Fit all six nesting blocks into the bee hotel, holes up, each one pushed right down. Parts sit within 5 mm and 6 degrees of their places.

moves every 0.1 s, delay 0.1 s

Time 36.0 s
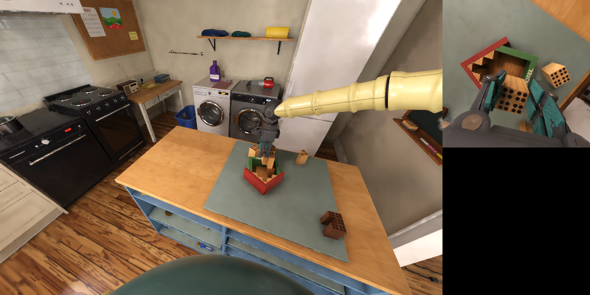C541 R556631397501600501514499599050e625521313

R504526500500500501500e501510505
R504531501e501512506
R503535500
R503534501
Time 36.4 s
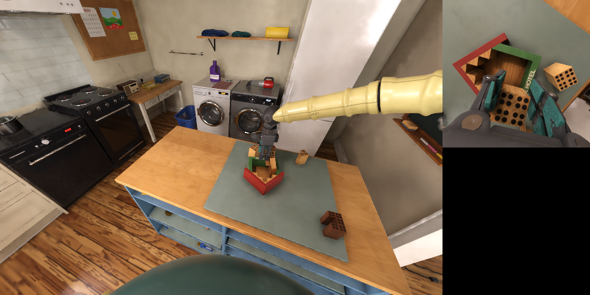C541 R557640397502600500515500599050e624524316

R504531501
R504525500
R505523500
R506524500
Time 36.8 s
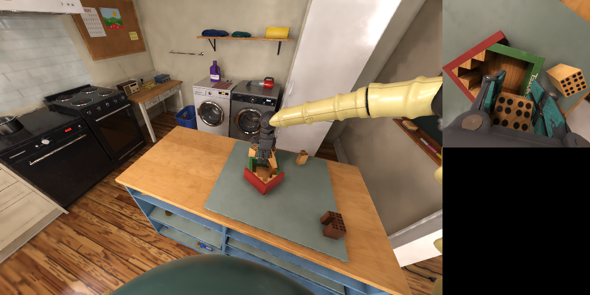C541 R556644398505600499516500599050e622527319

R506524500
hold
hold
hold
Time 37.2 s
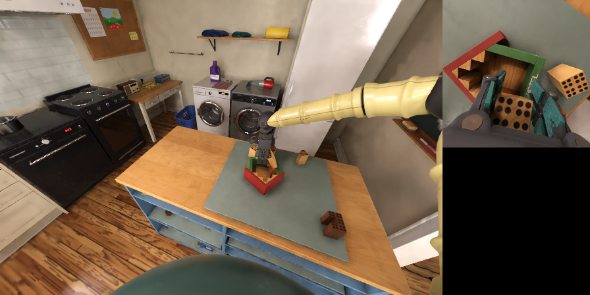C541 R556644398506600498516501599050e620526320

R508513500
R508504500
R508495500
R507487500
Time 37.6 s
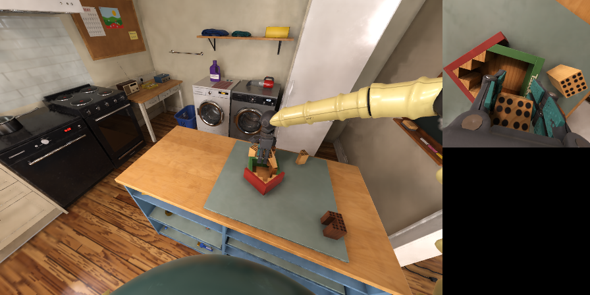C541 R557641397500600500515500599050e623526316

R503481499
R498477499
R497476500
R499477501
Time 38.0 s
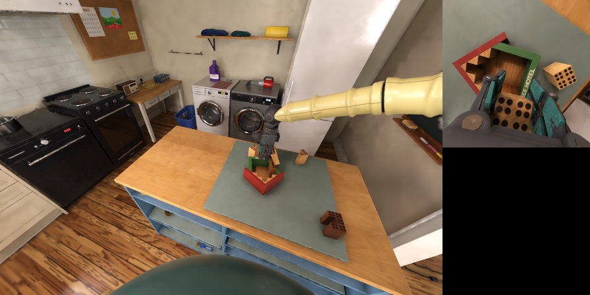C541 R557632397500600501514499599050e626523313

R501479501
R500482500
R500489499
hold
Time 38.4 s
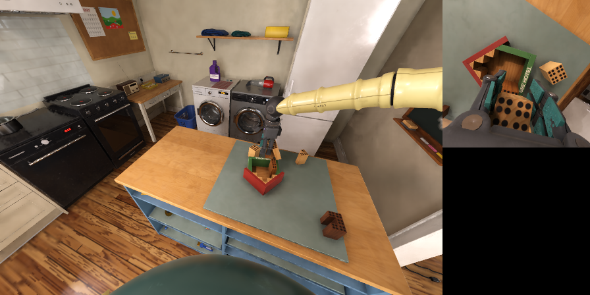C541 R557626397500600501514499599050e626520310

hold
hold
hold
R486501503501500503500e496501504
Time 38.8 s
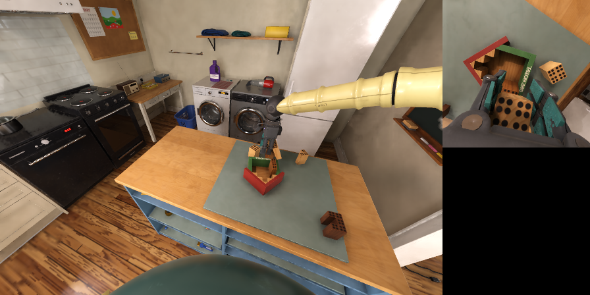C541 R557626397500600501514500599050e626520310

R472503507501501507500e494507509
R461504510501501510500e494514513
R454505512502501513500e495519515
R451505513502501514500e494521516
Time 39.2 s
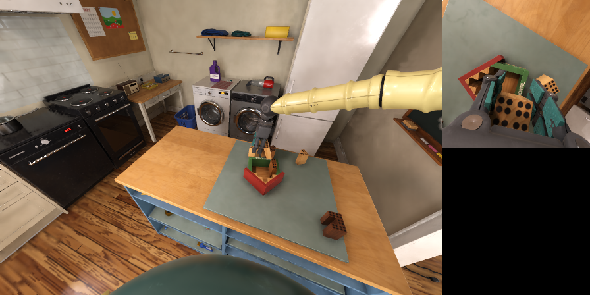C541 R541628401486599502516500599050e623525316

R451506512502501514500e493523516
R451507512502501514500e493524516
R452509513502502514500e494527516
R461520510502501514500e498533515
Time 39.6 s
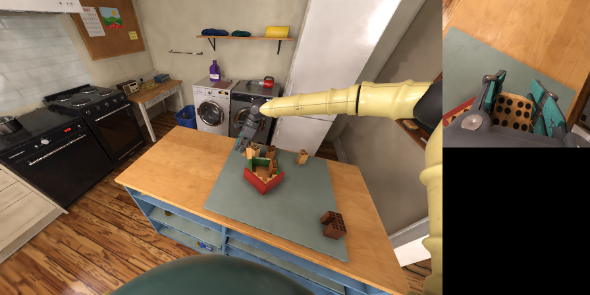C541 R518632407464593505517501598050e619535323

R471534507502501513500e503540513
R486543504502501508500e503536510
R497546501e500528508
R500539499e498521507
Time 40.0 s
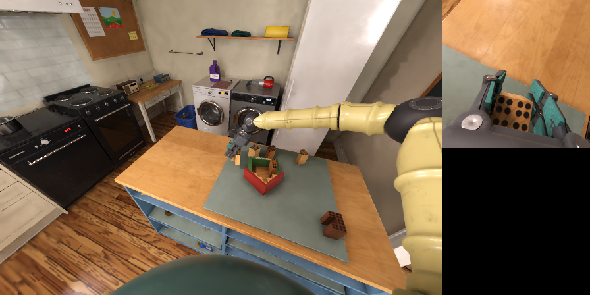C541 R512648409455589507518501598050e619550328

R500530499e498515505
R500515499500500500500e498507503
R500504500
hold
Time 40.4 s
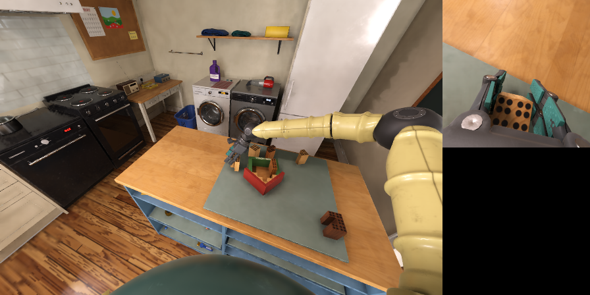C541 R512656409454589507518501598050e618554330

hold
R500504500
R500508500
R500507499
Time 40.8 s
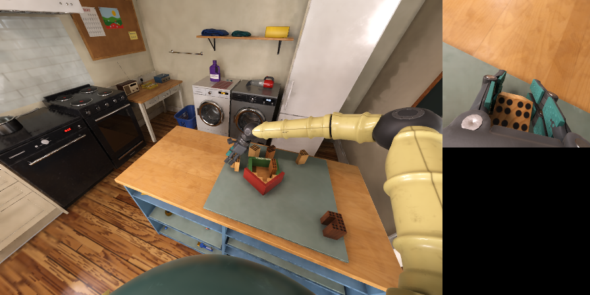C541 R512658409455589507518501598050e618556330

R500505499
hold
hold
hold
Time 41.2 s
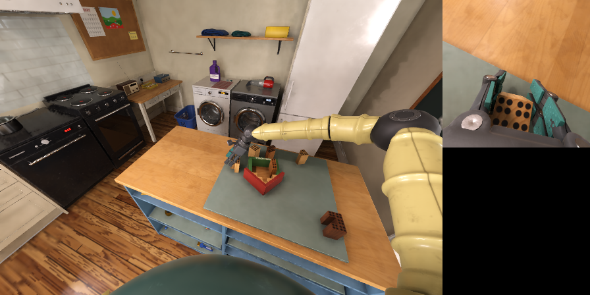C541 R512659409455589507518501598050e618556330

R500501500
R500502500
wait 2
R500501500500500500521
R500498500
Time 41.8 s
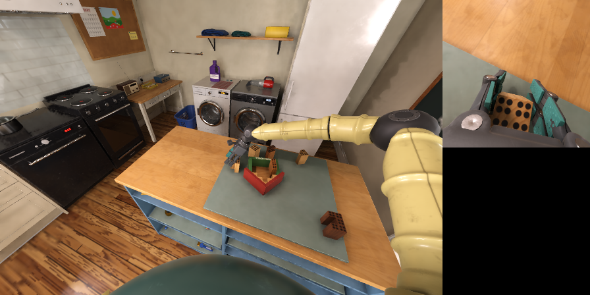C541 R512659409455589507518502598050e618557331

R500488500
R500478499500500497509
R500478499499499491500
R499484500498499486503
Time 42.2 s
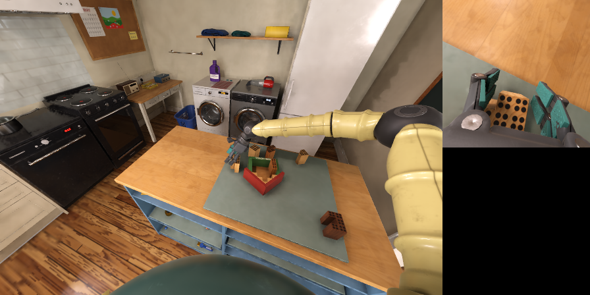C541 R512652409460591506517501598073e615550331

R500489501498499484500
R501488500498498483500e463466506
R503487499498498483500e461468506
R503488499498499483500
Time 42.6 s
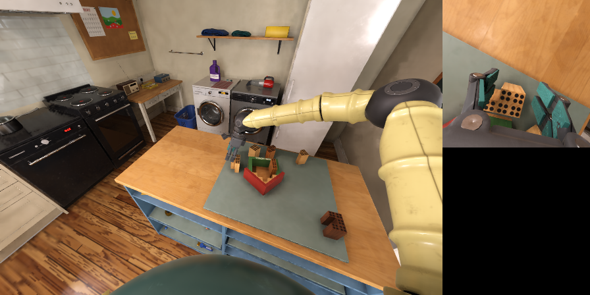C541 R513647409483598503515500599076e601536333

R502490499498499485500
R502493500498499488500
R502496500
R501498500500500498500
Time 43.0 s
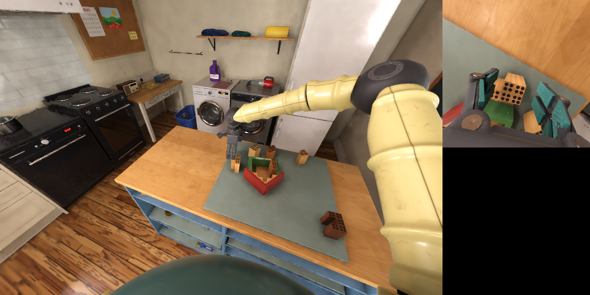C541 R514644408499600500514500599076e591530334

hold
hold
R499511499500499500497
R500520499
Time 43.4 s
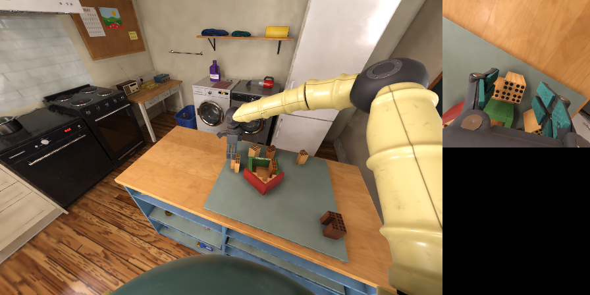C541 R514645408500600500514500599073e591530335

R501521499
R500515500500500500500
hold
R499501500
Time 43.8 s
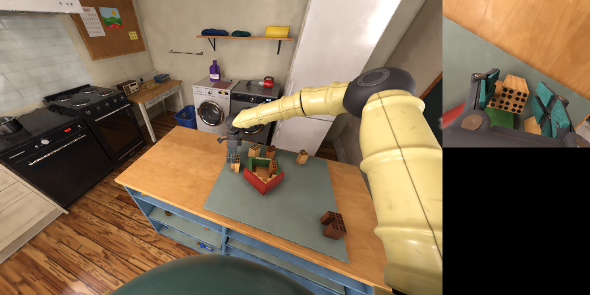C541 R514652408500600500513500599073e590534336

R500500500500500500460
R500500500500500500460
R500499500500500500460
R500499500500500500460
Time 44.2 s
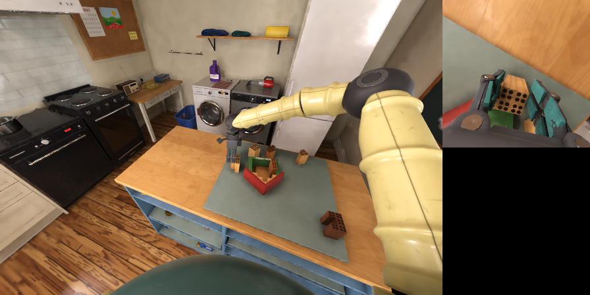C541 R514652408500600500513500599050e590534336

R500500500500500500490
R500500500500500500490
R500499499500500500490
hold
hold
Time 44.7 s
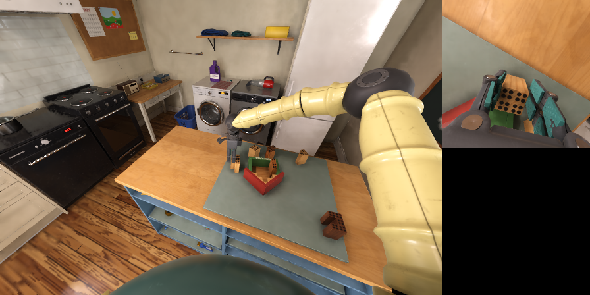C541 R514652408500600500513500599050e590534336

hold
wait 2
R500484500
R500468500
R504455499e504474487
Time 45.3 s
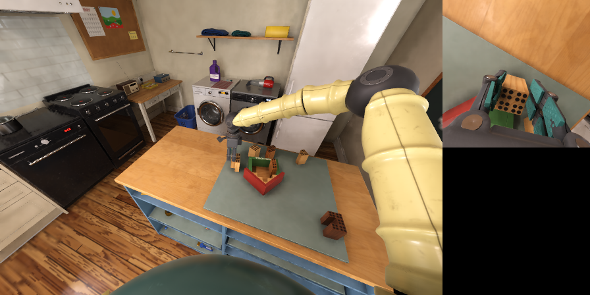C541 R514645408500600500513500599050e591531334

R510452496
R524457493
R539469489
R549483487
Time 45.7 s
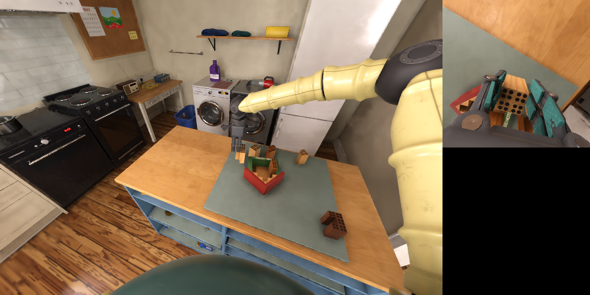C541 R525627405500600501513499599050e601520325

R552493485499501500500
R553498485e538494476
R551500485
R542503488
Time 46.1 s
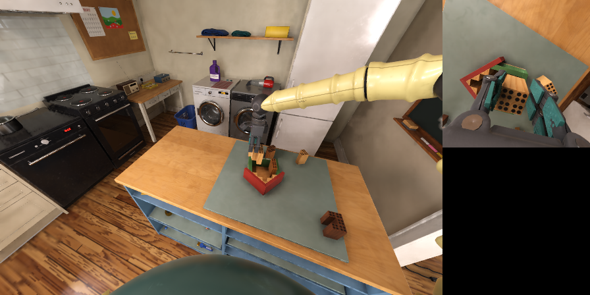C541 R548626399499600500514500599050e618518315

R531505491
R516505495
hold
hold
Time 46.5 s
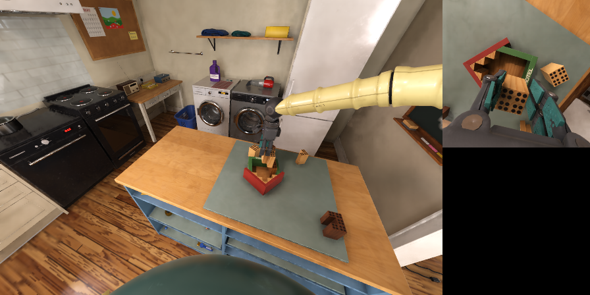C541 R556628396500600500514500599050e624518311

hold
R500501500
R500504500
R500506500
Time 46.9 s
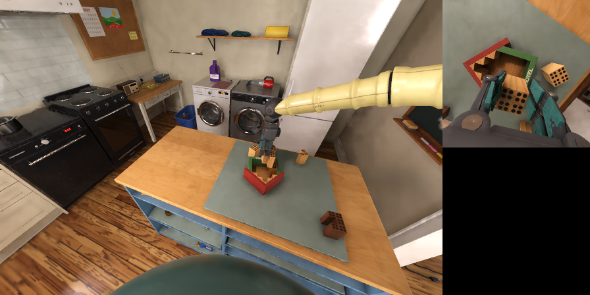C541 R556629397500600500514500599050e624519312

R500506500
R500504500
hold
R499499500
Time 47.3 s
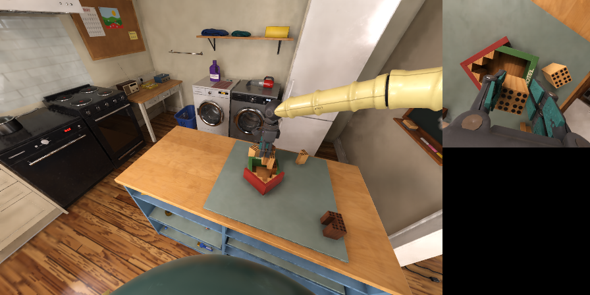C541 R556631397500600500514500599050e624520312

hold
hold
hold
R501503499
R502507499
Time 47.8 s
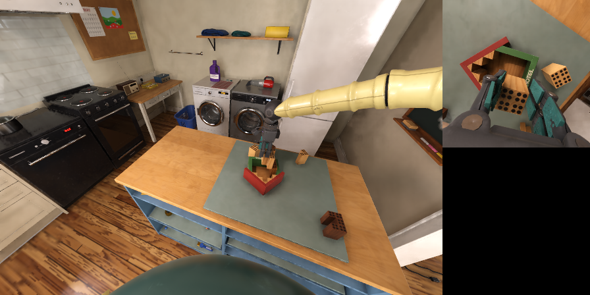C541 R556631397500600500514500599050e624520312

R502509500
R501510500
R500515500
R500521501501500500500
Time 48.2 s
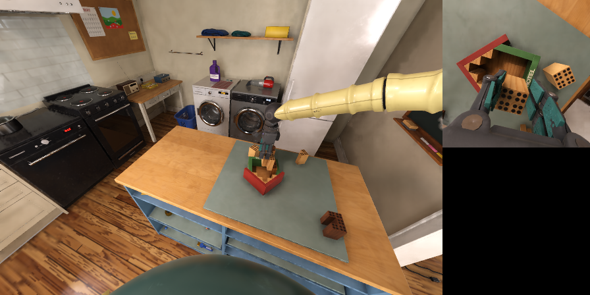C541 R557635397500600500514500599050e624523314

R501524502
R501523501
R500519500e496507507
R500513500
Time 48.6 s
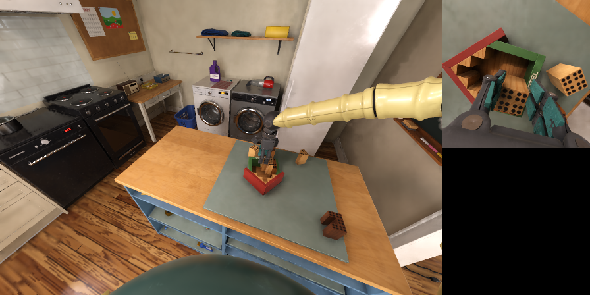C541 R557647397499600500514500599050e623527317

R499508500
R500506500
hold
hold
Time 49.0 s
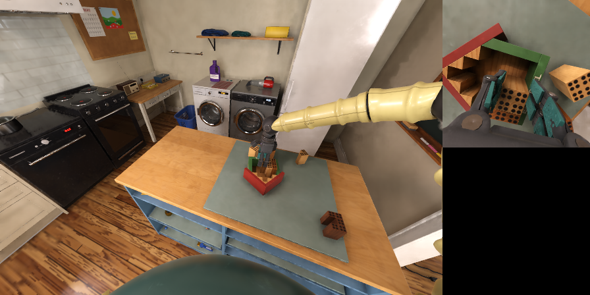C541 R557649397500600500514500599050e623529318

R500502500500500500510
hold
hold
hold
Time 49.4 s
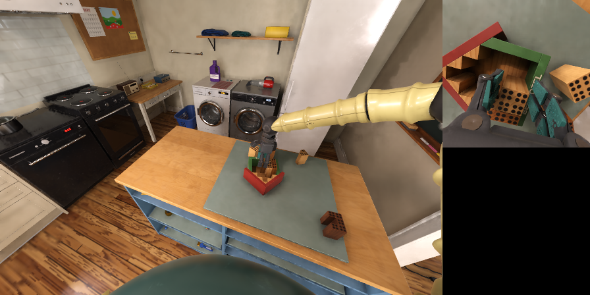C541 R557650397500600500514500599060e623529318

hold
hold
hold
R500484500
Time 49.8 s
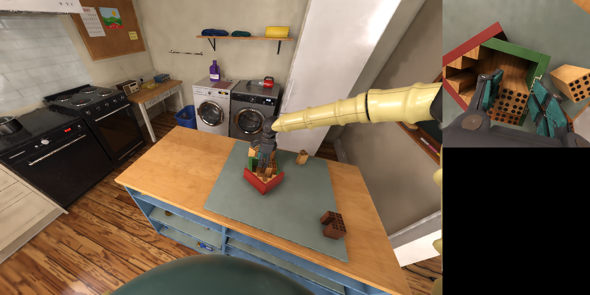C541 R557649397500600500514500599060e623529318

R499471501500501500503
R498471509500507500500
R497481519500514500508
R495490527500517500500
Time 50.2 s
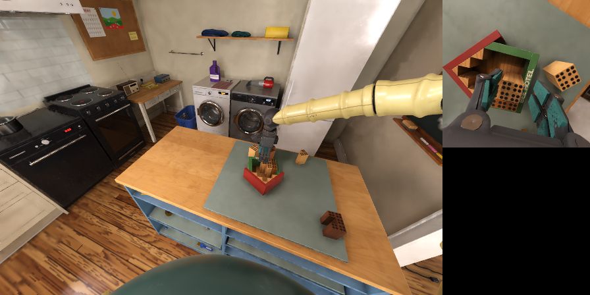C541 R557639402499600501525499597070e621524317

R496496529499517499506
R496498529500517499500
R495499529501517500500
R496500530501517500500e478506515
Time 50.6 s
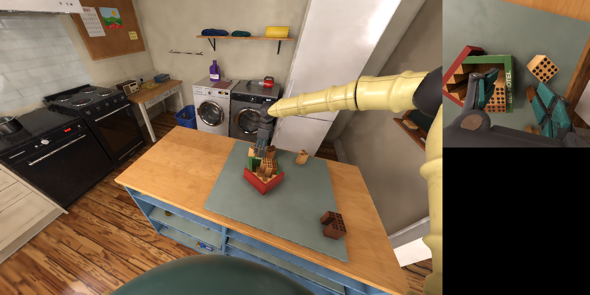C541 R555638414500600500550500587076e613527323

R496503530500517500500e477507515
R496505529500517500500
R496508527501517500500
R497512519501514499500
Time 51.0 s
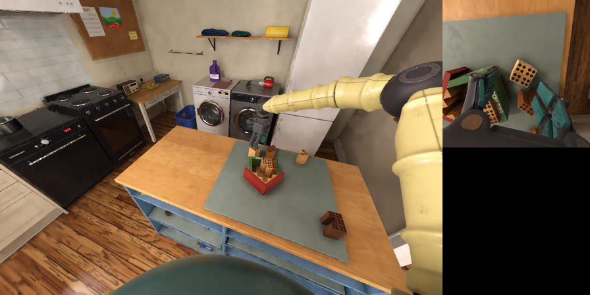C541 R553640427500600500571501571076e603532330

R498513511501511499500
R499508504501506500500
hold
hold
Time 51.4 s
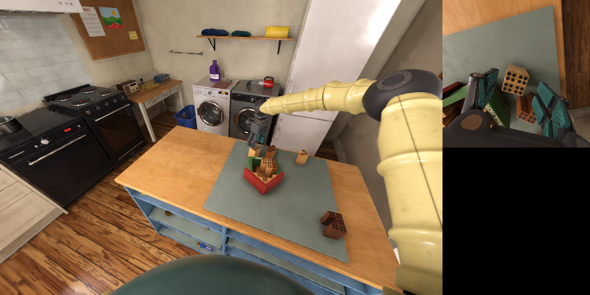C541 R553644430500600500578500563076e601534332

R500500500
R499502500500500500497
R499510499
R499519498
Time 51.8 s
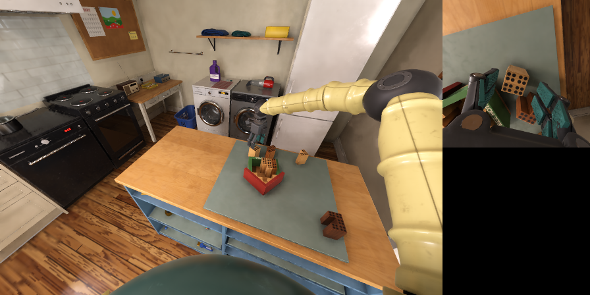C541 R553645430500600500578500563073e601535333

R500520498
R500514500
R499507500
hold
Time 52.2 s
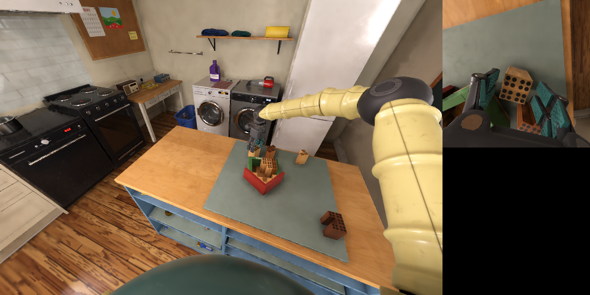C541 R552652430500600500578500563073e600539334

hold
R500499500500500500460
R500500500500500500460
R500500500500500500460
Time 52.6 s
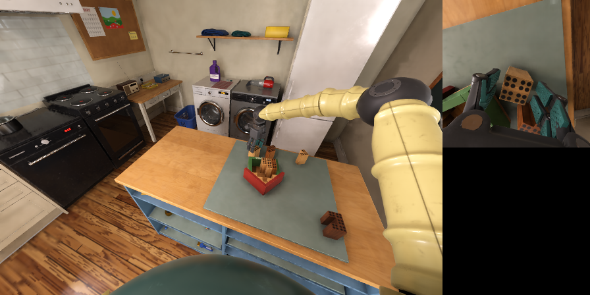C541 R552652430500600500578500563052e600539334

R500500499500500500460
R500500500500500500490
R500500500500500500490
R500500500500500500490
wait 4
R500488500500498500500
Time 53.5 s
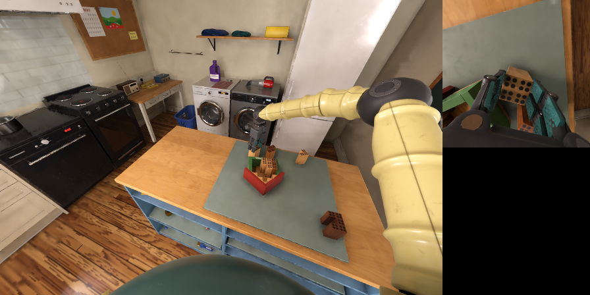C541 R552652430500600500578500563050e601539334

R500475499500496500500
R499466498500491500500
R499464495500486500500e504481491
R499463491500484500500
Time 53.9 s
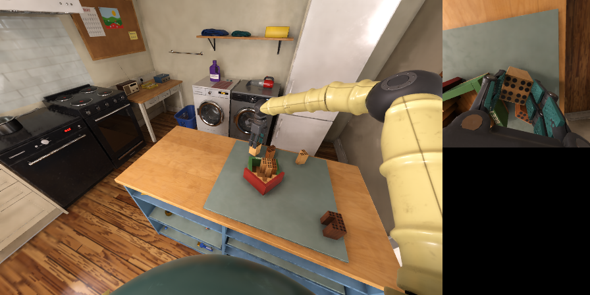C541 R552639429500600501568500573050e603532331

R498466485499484500500
R497473477499483500500
R497480470500483500500
R496489465500483500500
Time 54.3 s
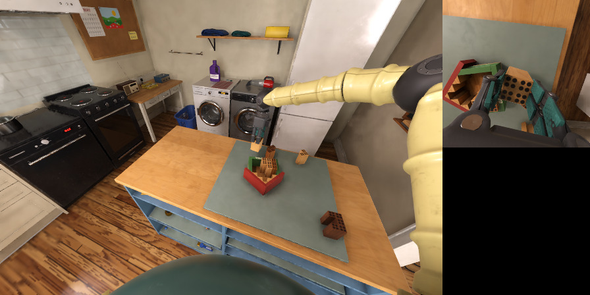C541 R551627419500600501548499588050e609523323

R496494464499483500500
R495499463499484500500
R495501465499484500500
R497504471499487500500e511494489
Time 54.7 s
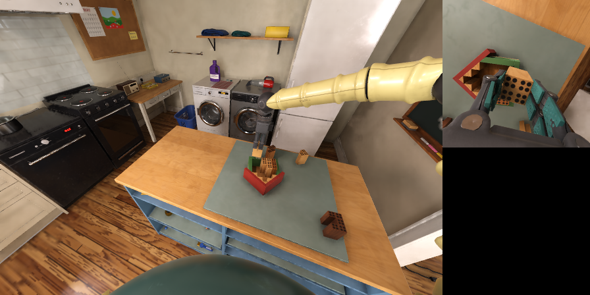C541 R549626402500600501521499598050e617519316

R498505480499491500500
R498503490499495500500
R499501497
hold
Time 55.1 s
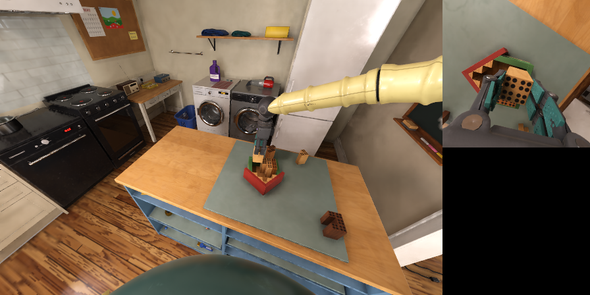C541 R549627398500600500515500599050e619518314

hold
R500502500
R500504500
R500506500501500501500
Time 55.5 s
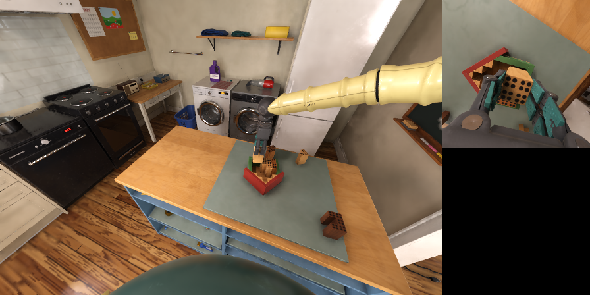C541 R549629398500600500515500599050e619518315

R500507499
R500504499500500500500
hold
hold
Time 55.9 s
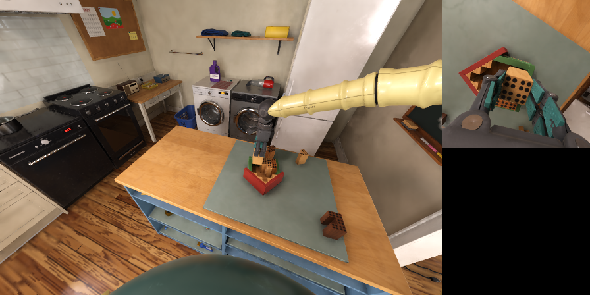C541 R549631398500600500515500599050e620519315

hold
R501503500
R502506500
R501509500
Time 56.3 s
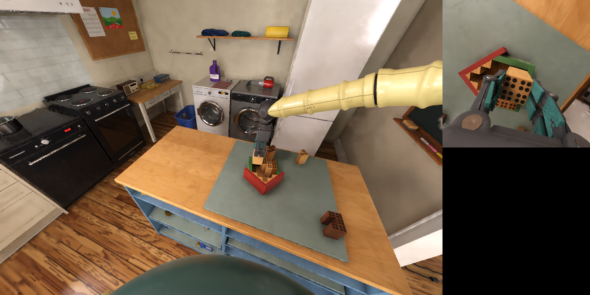C541 R550632398500600500515500599050e620520315

R500510500
R499515500
R499520501
R499524501
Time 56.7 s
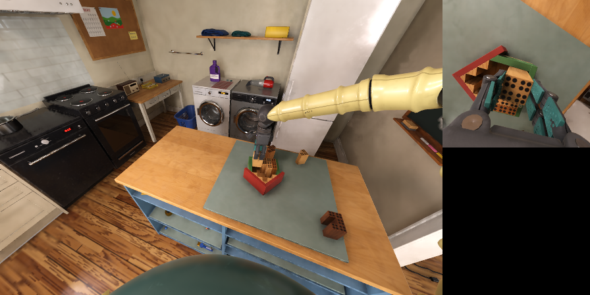C541 R550640398500600500515500599050e619524318

R499524501
R499519501
R500513501
R500509500
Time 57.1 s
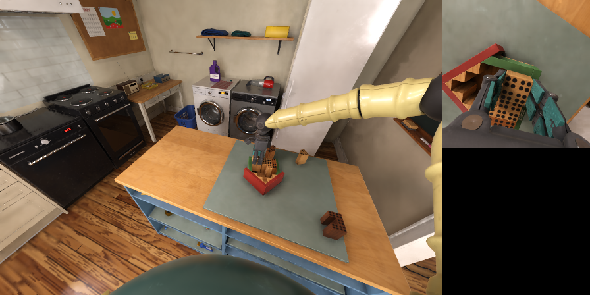C541 R550648398500600500515500599050e618528321

R500506500
R499503500
hold
hold
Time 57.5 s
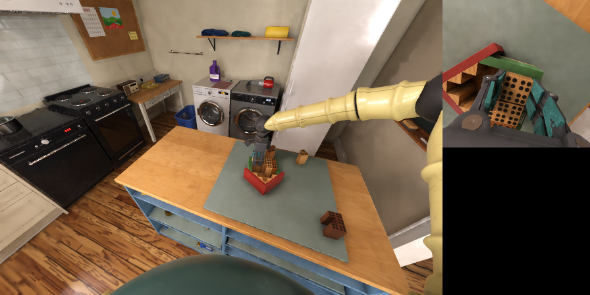C541 R550649399500600500515500599050e618529321

R500502500500500500510
hold
hold
hold
